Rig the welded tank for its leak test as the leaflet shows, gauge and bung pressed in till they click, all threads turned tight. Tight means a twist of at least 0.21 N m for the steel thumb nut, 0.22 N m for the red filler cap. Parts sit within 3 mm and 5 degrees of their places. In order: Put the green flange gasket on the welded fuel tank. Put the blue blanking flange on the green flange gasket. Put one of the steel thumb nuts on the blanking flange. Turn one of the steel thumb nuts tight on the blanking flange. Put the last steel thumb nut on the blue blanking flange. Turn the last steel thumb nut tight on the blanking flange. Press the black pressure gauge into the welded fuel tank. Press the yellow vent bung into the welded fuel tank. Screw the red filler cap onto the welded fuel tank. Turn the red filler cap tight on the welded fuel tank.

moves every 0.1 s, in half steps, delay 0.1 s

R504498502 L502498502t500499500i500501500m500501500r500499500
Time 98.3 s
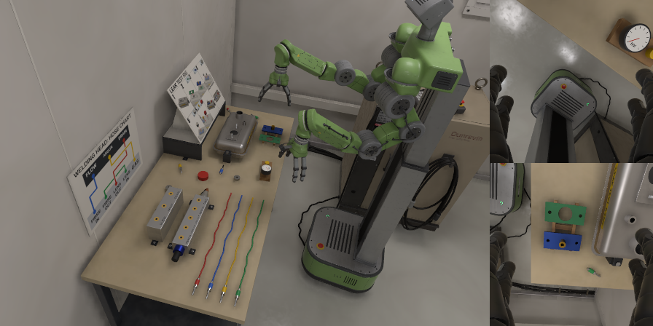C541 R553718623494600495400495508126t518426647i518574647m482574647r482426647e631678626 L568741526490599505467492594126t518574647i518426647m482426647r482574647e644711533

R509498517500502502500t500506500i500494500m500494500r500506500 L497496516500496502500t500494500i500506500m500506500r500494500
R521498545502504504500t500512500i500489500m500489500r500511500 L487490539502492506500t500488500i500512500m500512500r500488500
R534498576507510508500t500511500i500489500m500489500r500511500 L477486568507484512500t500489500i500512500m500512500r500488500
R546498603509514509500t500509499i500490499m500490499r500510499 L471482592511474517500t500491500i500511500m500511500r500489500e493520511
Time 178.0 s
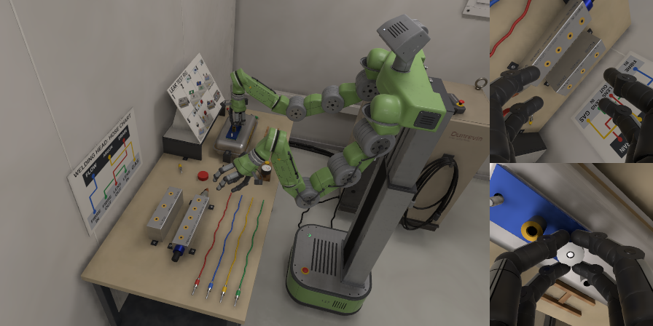C541 R508751616500600500456500590001t519491646i518508646m482508646r482491646e579715603 L498720473436576490436440451064t518540647i518460647m482461646r482539646e578738485

R504488500500398500500t500494500i500507500m500507500r500495499
R504494500500394500500t499494501i500505500m500507500r500495499
R506498500500394500500t499498501m500503501r500498500
R504498500500396500500t500501501m500500501
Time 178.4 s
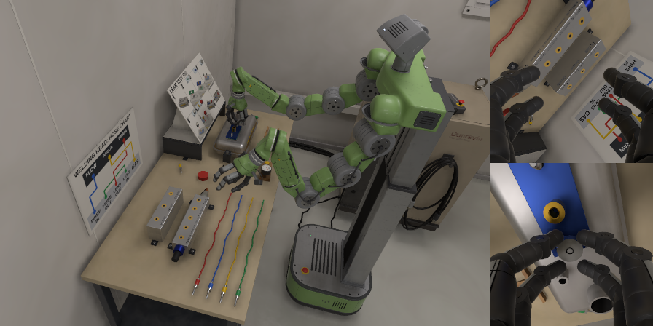C541 R507749616500600500410500544014t519484646i518514646m482515646r482485646e579714603 L499720473436576490436440451064t518540647i518460647m482461646r482539646e578738485

R504498500500394500500t500502500m500499500
R504498500500394500500
R504502500500394500500
R504504500500394500500
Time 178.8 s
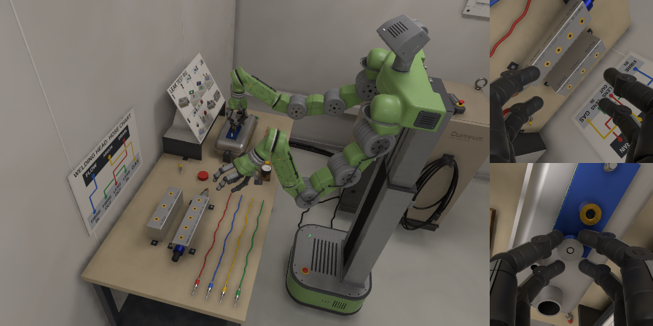C541 R507749616500600500404500471014t519485647i518515646m482515647r482485646e579713602 L498720473436576490436440451064t518540647i518460647m482461646r482539646e578738485

R504506500500394500500
R504506500500402500500i500501501e510462498 Le496500500
R504504500500436500500
hold
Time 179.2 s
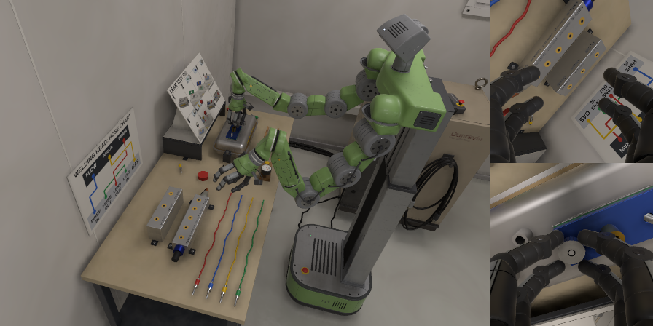C541 R507751616500600500450500414014t518485646i518515646m482515646r482485646e580709602 L498720473436576490436440451064t518540647i518460647m482461646r482539646e578738485

hold
hold
R502498500500504500500t500502500i500497500m500498500r500502500
R504498500500514500500t500505500i500494500m500496500r500504500
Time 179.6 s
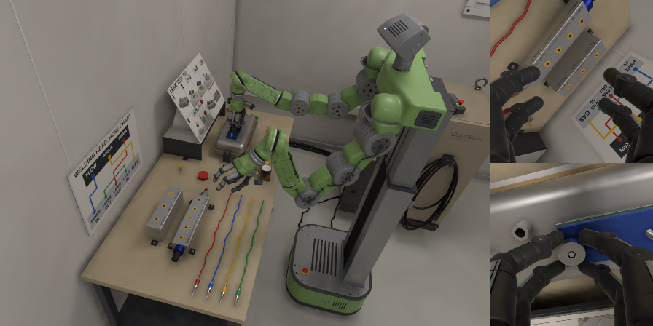C541 R508751616500600500459500409014t518485646i518515647m482515646r482485646e581708602 L499720473436576490436440451064t518540647i518460647m482461646r482539646e577738485

R504498500500552500500m500496500r500504500
R504498500500592500500t500505500i500494499m500496500r500505500
R504498500500614500500t500505500i500500499m500496500r500505500
R502500502500616500500t500501500i500499500m500499500r500501500
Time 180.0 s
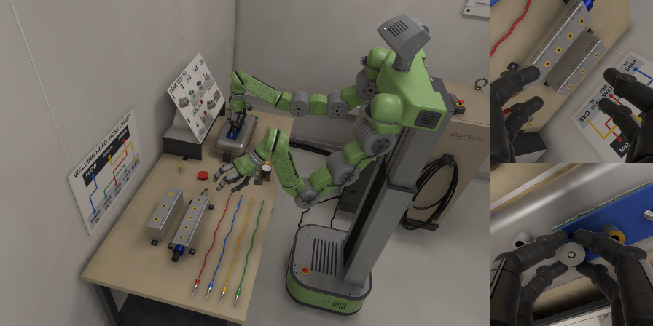C541 R508751616500600500423500436002t519490647i518508646m482513647r482489647e581710602 L499720473436576490436440451064t518540647i518460647m482461646r482539646e577738485

R502500502500616500500t500504498i500494498m500492497r500505498
R502500500500618500500t500507497i500488496m500488495r500510496
R504500500500618500500t500510495i500486494m500486494r500513494
R504498500500610500500t500509496
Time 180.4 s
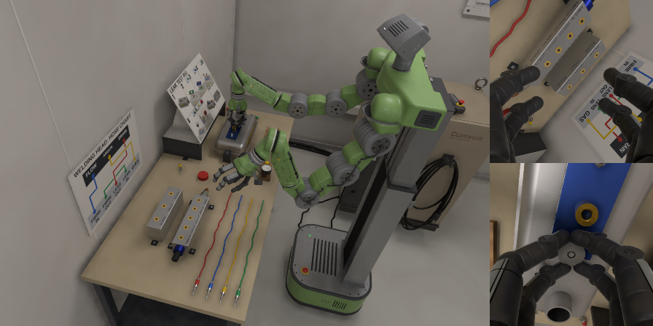C541 R508751616500600500400500504000t519492646i518506646m482508646r482492646e580712602 L498720473436576490436440451064t518540647i518460647m482461646r482539646e577738485

R504498500500570500500r500511495
R504498500500528500500
hold
hold
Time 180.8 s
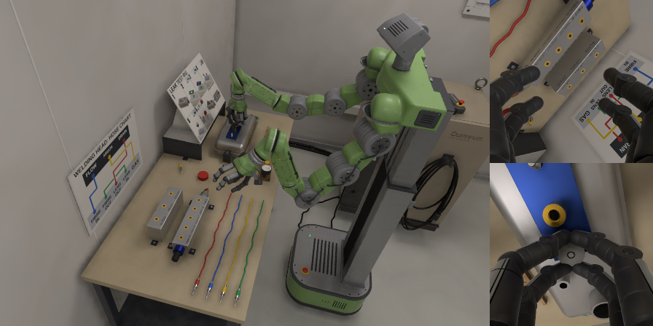C541 R508751616500600500416500554000t519493646i518506646m482507645r482493645e580713602 L499720473436576490436440451064t518540647i518460647m482461646r482539646e577738485

R504496500500496500500
R504492500500492500500t499504498i500493497m500494497r500506497
R504492500500492500500t499497500i500502500m500502500r500498500
R504490500500484502500t499492501i500509501m500507501r500493501
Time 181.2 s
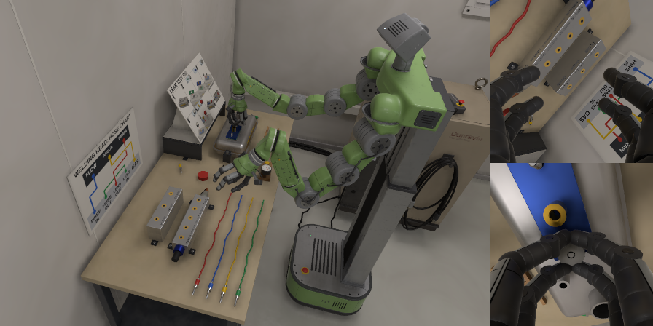C541 R508751616500600500414501551000t519494646i518506646m482507646r482493646e580713602 L498720473436576490436440451064t518540647i518460647m482461646r482539646e577738485

R504488500500450502500t500492501i500509501m500508501r500492501
R504488500500412500500t500493501i500509501m500507501r500493501
R504492500500392500500i500504500
R504496500500388500500t500499500i500501500m500501500r500499500
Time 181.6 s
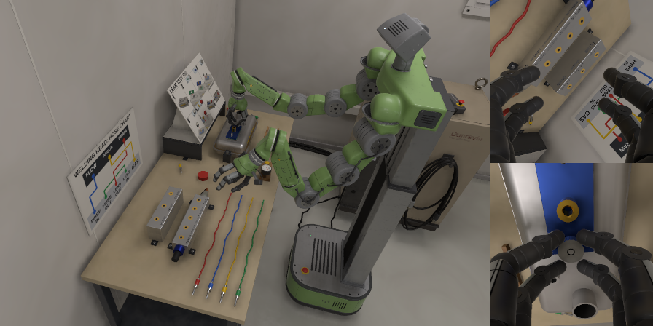C541 R508749616500600500401500510015t519484647i518515647m482515647r482485647e580711602 L499720473436576490436440451064t518540647i518460647m482461646r482539646e577738485

R504500502500388500500t500501500r500501500
R502498500500388500500i500499500m500499500
R504498500500388500500
R504498500500386500500
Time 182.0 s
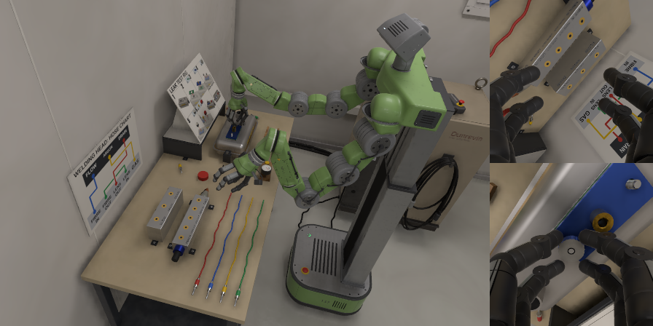C541 R508749616500600500424500435015t519485647i518515647m482516647r482485647e581708602 L498720473436576490436440451064t518540647i518460647m482461646r482539646e577738485

R504498500500388500500
R504500500500388500500
R504498500500388500500e502478498
R502498500500388500500
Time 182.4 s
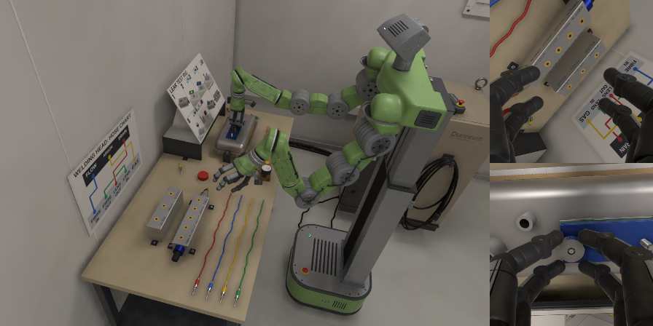C541 R508749616501600500485500401014t519485647i518515647m482515647r482485647e581706602 L499720473436576490436440451064t518540647i518460647m482461646r482539646e577738485

R502500500500388502500
R504504500500388502500
R504504502500388500500
R504504500500394500500
